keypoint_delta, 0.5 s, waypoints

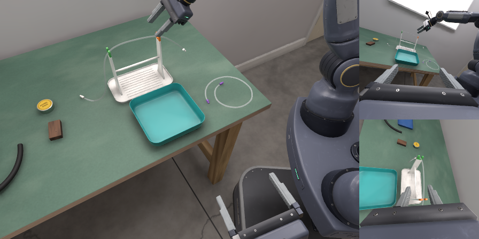R -74 468 706, -66 75 -2, -46 -38 80, 44. L 144 511 187, -28 19 94, 91 -24 32, 110. Camera 726, 0 81 59, 100 0 0

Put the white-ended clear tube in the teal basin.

R447482475510512536518508527 L500500500
